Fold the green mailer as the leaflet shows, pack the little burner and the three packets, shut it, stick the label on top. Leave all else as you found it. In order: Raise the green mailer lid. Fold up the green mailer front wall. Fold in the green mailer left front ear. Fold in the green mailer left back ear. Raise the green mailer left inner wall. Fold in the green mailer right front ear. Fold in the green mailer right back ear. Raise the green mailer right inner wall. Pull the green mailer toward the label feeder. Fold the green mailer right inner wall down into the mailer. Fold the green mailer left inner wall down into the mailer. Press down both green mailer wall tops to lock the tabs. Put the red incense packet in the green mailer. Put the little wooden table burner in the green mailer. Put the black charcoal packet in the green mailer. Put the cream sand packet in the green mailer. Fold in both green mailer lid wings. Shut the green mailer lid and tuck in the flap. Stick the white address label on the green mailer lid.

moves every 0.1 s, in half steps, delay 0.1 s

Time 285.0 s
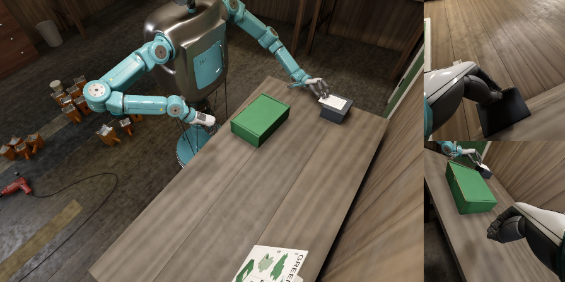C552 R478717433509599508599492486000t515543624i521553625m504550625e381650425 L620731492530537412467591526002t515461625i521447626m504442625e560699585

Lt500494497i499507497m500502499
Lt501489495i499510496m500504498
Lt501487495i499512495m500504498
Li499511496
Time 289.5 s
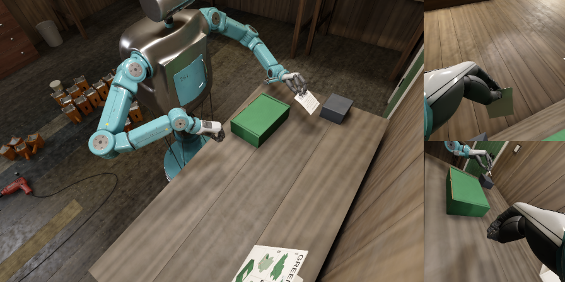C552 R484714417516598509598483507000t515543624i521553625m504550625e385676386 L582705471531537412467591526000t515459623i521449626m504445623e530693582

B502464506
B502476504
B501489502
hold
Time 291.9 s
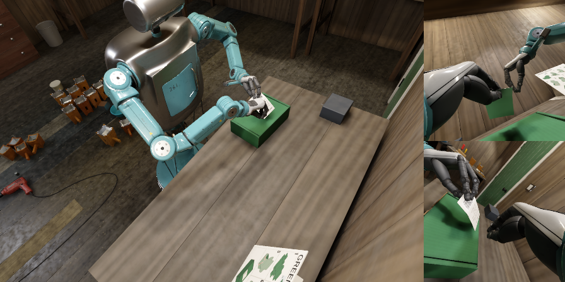C552 R534705442530594516584466543000t515543624i521553625m504550625e439687390 L531704470524537410468590529000t515459623i521449626m504445623e502689588

hold
hold
R500500500
hold
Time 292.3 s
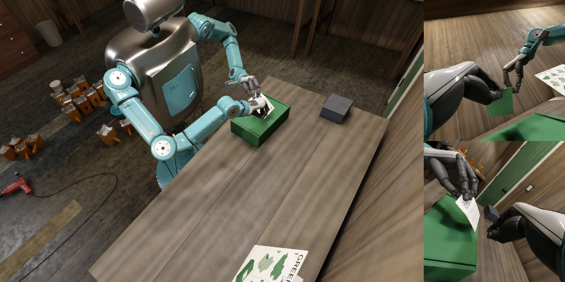C552 R535705442531594516583466543000t515543624i521553625m504550625e439687390 L530704470524537410468590529000t515459623i521449626m504445623e502689588

hold
L502500502
hold
hold
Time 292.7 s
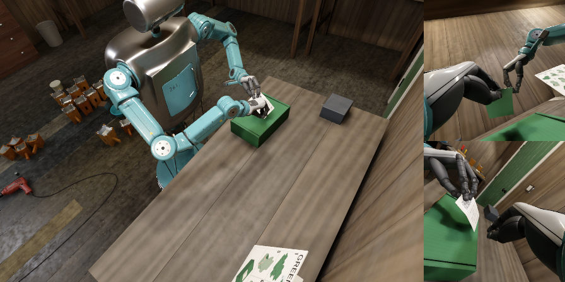C552 R535705442531594516583466543000t515543624i521553625m504550625e439687390 L530704470524537410468590529000t515459623i521449626m504445623e502689588

hold
R508516512 L500522498500502498500
R515530524 L498542498
R520536529 L496550501500502500500
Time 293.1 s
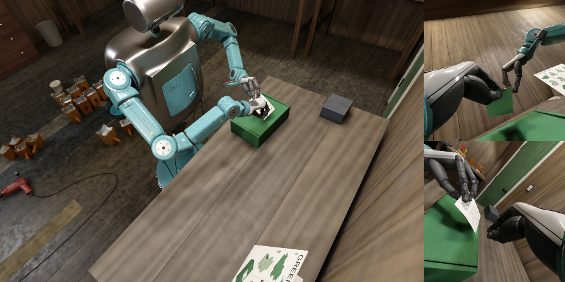C552 R536708444530594516583466543000t515543624i521553625m504550625e440688392 L530708470524537410469591529000t515459623i521449626m504445623e502690587

R521534527500502500500 L492550507
R519534527 L490548510
R517532526 L489544512
R514524519 L490534510
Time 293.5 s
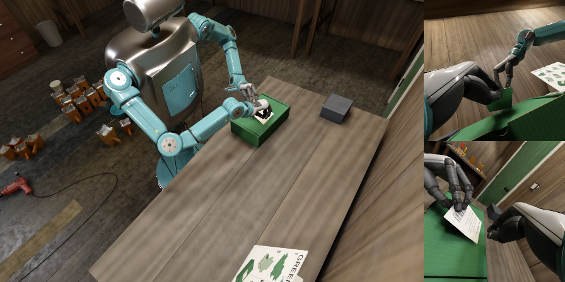C552 R540715450530594516584466542000t515543624i521553625m504550625e443691398 L528718472523537410469591529000t515459623i521449626m504445623e501693586

R510516512 L492522507
hold
R500502502
R500500500
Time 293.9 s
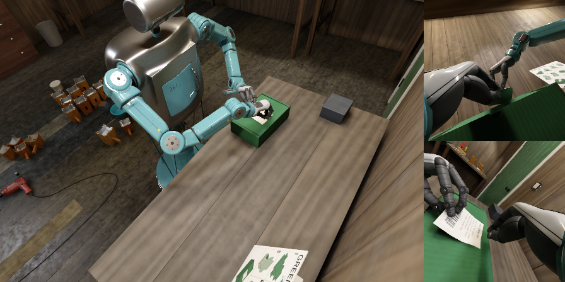C552 R541717452530594516584466542000t515543624i521553625m504550625e444692400 L527721473523537410469591529000t515459623i521449626m504445623e500694586

hold
R500502502
R501512515
R502522529
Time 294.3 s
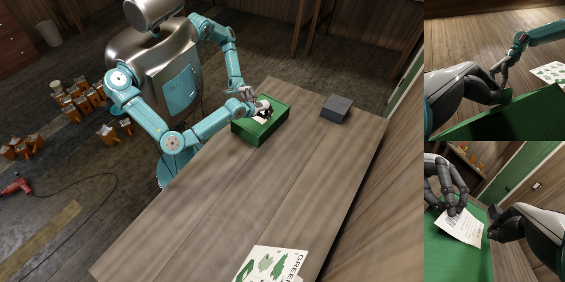C552 R541718453530594516584466542000t515543624i521553625m504550625e444693400 L527721473523537410469591529000t515459623i521449626m504445623e500694586

R503530531
R502534527
R499530514 Lt503494498i499506498
R499522504
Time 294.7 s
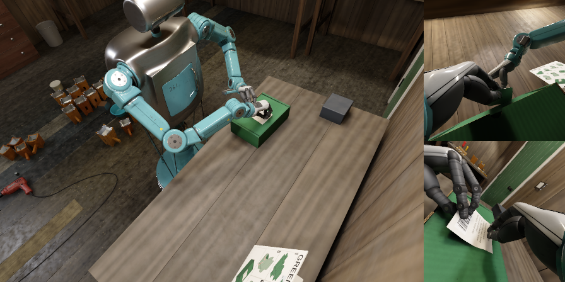C552 R542725458531594516584466542000t515543624i521553625m504550625e445696405 L527721473523537410469591529000t515459623i521449626m504445623e500694586

R500514500t501505498i500496499
Rt501509497i499493498m501497499 Lt502495499i499506498m500501500
Rt501510496i499491497 Lt500498499i500502499m500499500
Lt500501500i500499500
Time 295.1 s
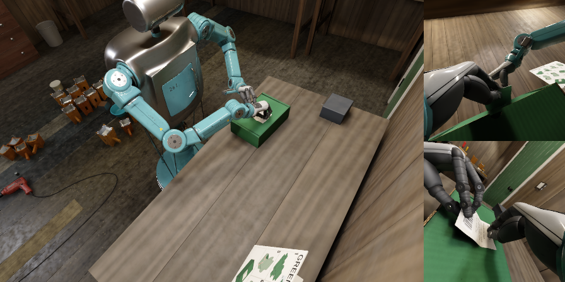C552 R542725458531594516584465542000t515545624i521554626m504550625e444696405 L527721473523537410469591529000t516460624i521448626m504446623e500694586

Rt501509496i500492497m500497498 Lt500501500m500498500
Rt501508496 Lt500502500i500498500m500497501
Ri499493497 Lt500503500i500498500m500496501
Lt500507500i500493500m500493501
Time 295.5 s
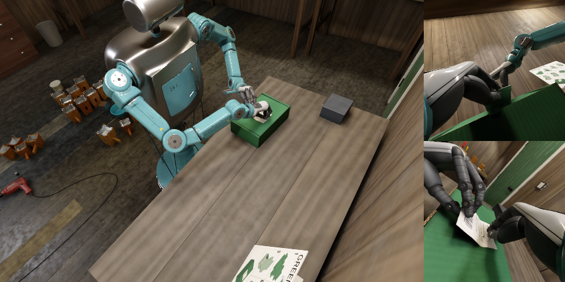C552 R542725458531594516584465542000t515545623i522553626m504549625e444696405 L527721473523537410469591529002t516462624i521446626m504443623e500694586

Rt500507497i499494497 Lt500512500i500485500m500491501
Lt500513500i500489499m500493501
Lt500511500m500497501
Ri500494498 Li500499500
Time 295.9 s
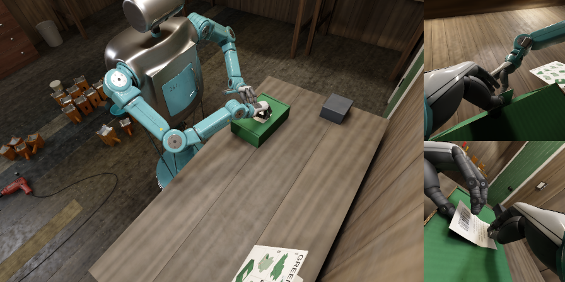C552 R542725458531594516584465542000t515545623i522553625m504549624e444696405 L527721473523537410469591529025t515475624i521434625m504435625e500694586

Rt500506497
Ri499495498
Ri499495498 Lt500499501
Rt500506497 Lt499498501
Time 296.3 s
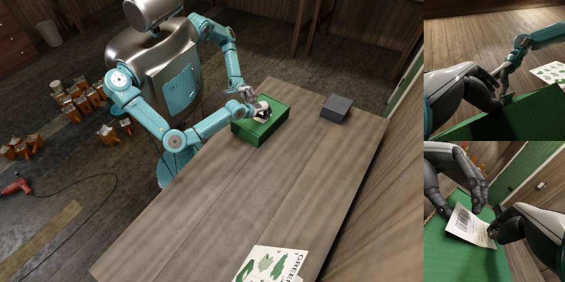C552 R542726458531594516584465542000t515545622i522553625m504549624e444696405 L527721473523537410469591529028t515478624i521434626m504435625e500694586

Lt499497501
Lt500497500m500499500
Rt500505497i499496498 Lt500497500
Lt500497500
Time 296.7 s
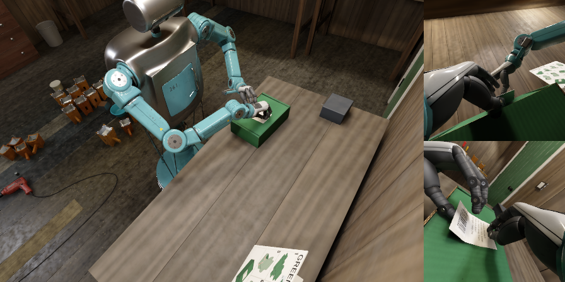C552 R542726458531594516584465542000t515545622i523553625m504549624e444696405 L527721473523537410469591529025t515475625i521434626m504435625e500694586

Rt499505497 L498502508
Rt500506498i499495499 L497502514t500498500
Rt500507498 L496500518
Ri499494498 L495500521
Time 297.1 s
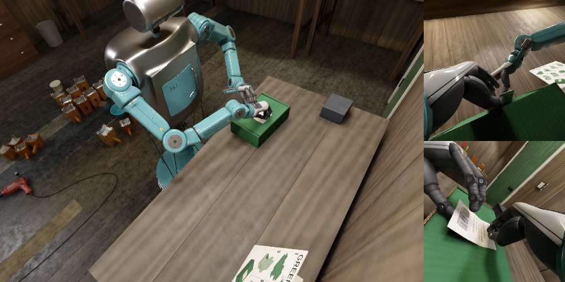C552 R542726458531594516584465542000t515545621i522553625m504549624e444696405 L527721475523537410469591529023t515473625i521434626m504434625e500693587

Rt500508498 L494500527
L490498535
Rt501508498i499493497 L489492539
L490484537
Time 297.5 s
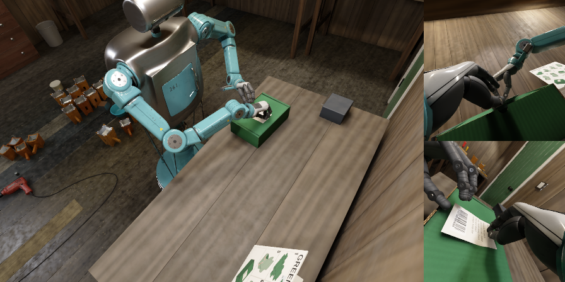C552 R542726458531594516584465542000t515546622i522553625m504549624e444696405 L525720481523537410469591529023t515472625i521434626m504434625e501688590

L490480535
Rm500497499 L491480531
Rt501508498i498492498 L496486518
hold
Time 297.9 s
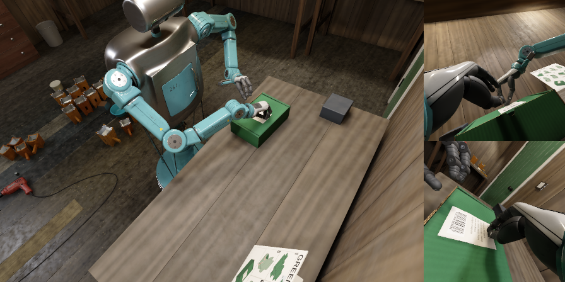C552 R542725458531594516584465542000t515546623i523553625m504550625e444696405 L523716488523537410469591529023t515472625i521434626m504434625e503678595

Rt501508497i498492497 L500500500
Rt501507497i499492497
Ri499493497
R498506498t500499500i500498499m500499500 L503498503t500502500i500498500m500498501
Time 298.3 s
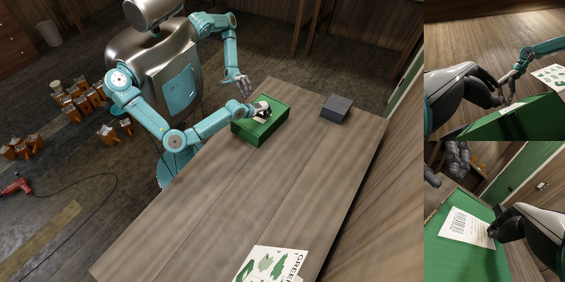C552 R542725458531594516584465542000t515546623i522553626m504550625e444696405 L523716488523537410469591529023t515472625i521434626m504434625e503678595

R484506499t500502498i499496498m500498499 L517484516t500506500i500494500m500494501
R467504499i499496498m500498499 L530470531t500502499i500498499m500498500
R461502508t501505498i499494498e476514487 L537462537t500506500i500494500m500494500
R463502520t501508497i499493497m501497498e480514496 L539460537t500501500i500499500m500499500
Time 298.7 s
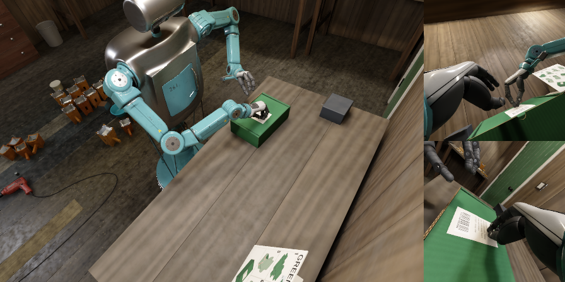C552 R537726458531594516584465542000t515545622i522554625m504550625e442698404 L527712493523537410469591529030t515475624i521431625m504431626e506672596

R467502528i499493497e483516504 L538462539t500506500i500494500m500494500
R467500530i499493497e484518509 L535464536t500510500i500490500m500490500
R467500530t501508498m500497499e486518509 L522476521t500513500i500488500m500488500
R469500530i499492497e488516510 L509492506i500491500
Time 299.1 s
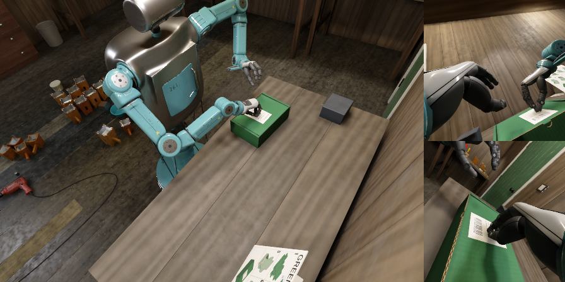C552 R530726464531594516584466542000t515546622i522553625m504549624e438701404 L534704501522537410469590530046t515483625i521422626m504422626e517653593

R473500531t502509498
R480500535t501508497i499493497
R499500534t500500499i499497500m500499500
R518500529t500499500i500498500m500500499
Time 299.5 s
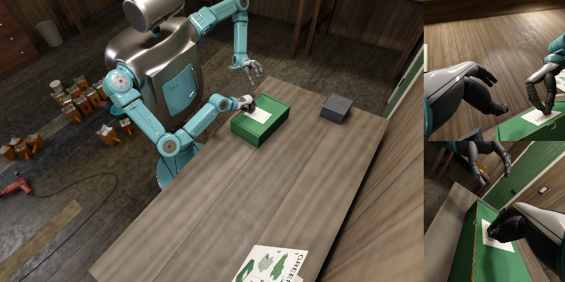C552 R525726471531594516584466542000t515546623i522553625m504549625e436704407 L535704501523537410469591529059t515491625i521416625m504416626e518651592

R530500513t500499500m500500499
R534500493i500498499
R533500479 L500500500
R533500472m500499500
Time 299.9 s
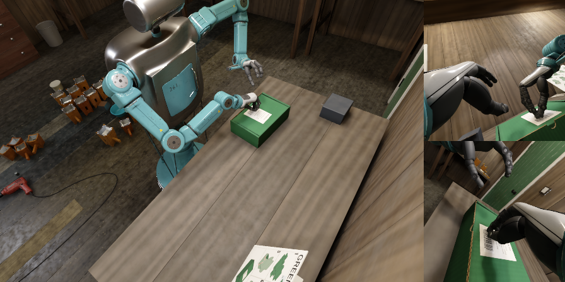C552 R532726472530594516584466542000t515544623i522554626m504550625e441702410 L535704501523537410469591529059t515491625i521416625m504416626e518651592

R533502470
R534502468
R532502468t500502499i499497499
R531502470t500506498i499494498m501497499
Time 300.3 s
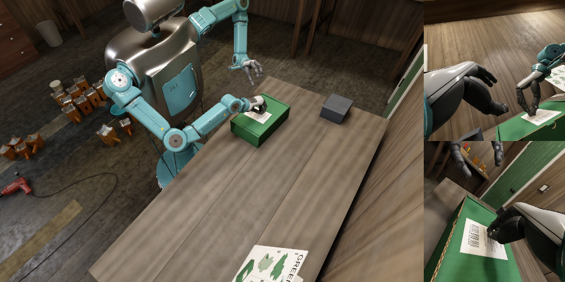C552 R538726466530594516584466542000t515545623i522554626m504550625e444699409 L535704501523537410469591529059t515491625i521416625m504416626e518651592

R531502470t500508497i499493497
R529502472t500504498i500495498
R519502480t499499500i500499500m500499500
Rt500503499i499496499m500498499
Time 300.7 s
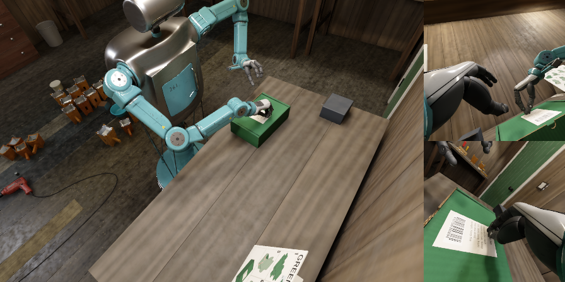C552 R545725460530594516584466542000t515545622i522554626m504549625e447695407 L535704501523537410469591529059t515491625i521416625m504416626e518651592

Rt500508497i499492497m500497498
hold
R498498500t501508497
R493476494i498493497
R488452489500502500500t501508498i498492497
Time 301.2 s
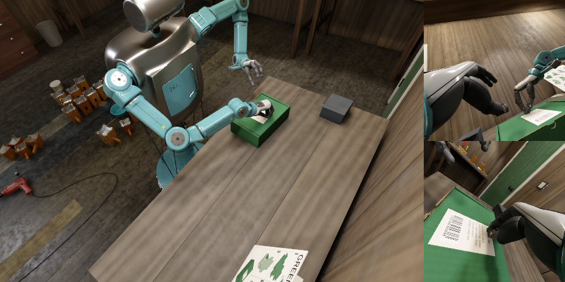C552 R544724460530594516584466542000t515546622i522553625m504549625e447695406 L535704501523537410469591529059t515491625i521416625m504416626e518651592

R478444481t501504499i498495498m500500499
R466452476500504500500t500498501i499499499m500504500
R457462470500506500500t500487501i500508500m500512501e472496459
R452470469500506500500t500493502i500501500m500504501
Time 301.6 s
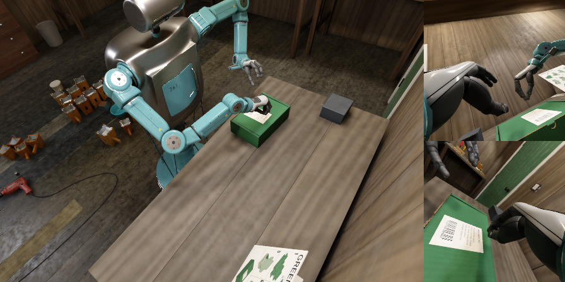C552 R538713454531594515585466540000t515543623i521555625m504554625e443693399 L535704501523537410469591529059t515491625i521416625m504416626e518651592

R448474468500506500500t500490501i500506500m500507501
R448478468500506500500t500496500i500502500m500502500
R448480466500506500500t500492500i500508500m500508500
R448480466500506502500t500499500i500501500m500501500
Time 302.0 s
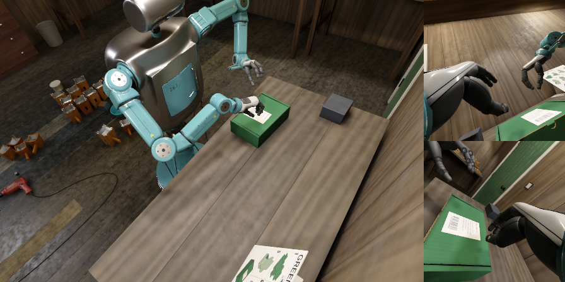C552 R526708447532594513587465536012t515534624i521560626m504560625e434694392 L535704501523537410469591529059t515491625i521416625m504416626e518651592

R448478466500508502500t500494500i500505500m500505500
R448478468500508500500t500498500i500501500m500501500
R448478468500506500500t500492500i500507500m500507500
R448478466500506502500t501499500i500501500m500502500
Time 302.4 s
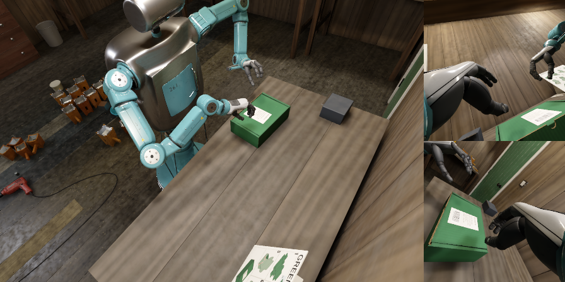C552 R516704441533594511588465531019t515530624i522564626m504564625e427694387 L535704501523537410469591529059t515491625i521416625m504416626e518651592

R448480466502508502500t501494500i500506500m500506500
R452482469502508500500t500490500i500510500m500510500
R469488481500504500500t500485500i500515500m500515500
Rt500485500i500514500m500514500
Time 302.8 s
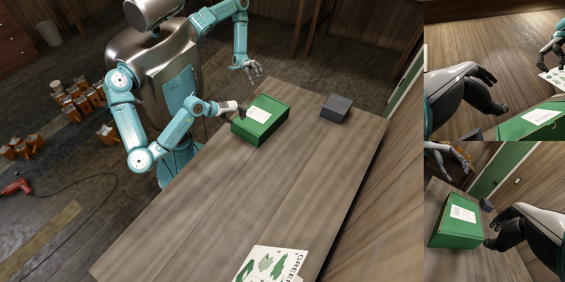C552 R506700434533594510590465526036t515521625i522573626m504573626e418693381 L535704501523537410469591529059t515491625i521416625m504416626e518651592

hold
Rt500495500
hold
hold
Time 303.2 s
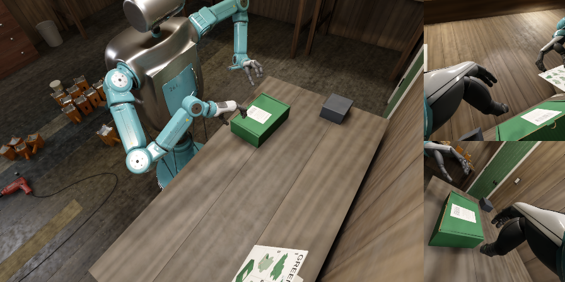C552 R506700434533594510590466527060t515509625i522584626m504584626e417692380 L535704501523537410469591529059t515491625i521416625m504416626e518651592

hold
hold
hold
hold
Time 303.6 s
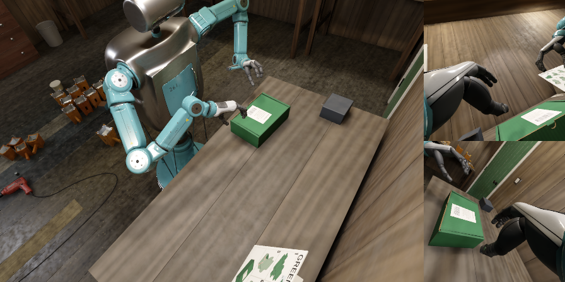C552 R506700434533594510590466527060t515509625i522584626m504584626e417692380 L535704501523537410469591529059t515491625i521416625m504416626e518651592

hold
hold
hold
hold
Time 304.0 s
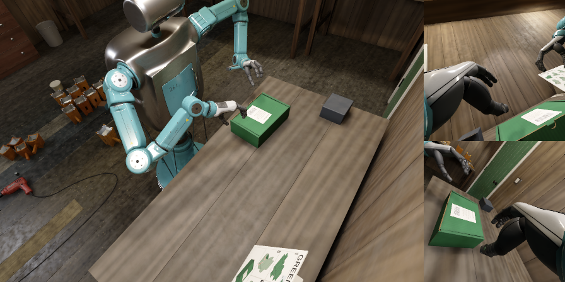C552 R506700434533594510590466527060t515509625i522584626m504584626e417692380 L535704501523537410469591529059t515491625i521416625m504416626e518651592

done
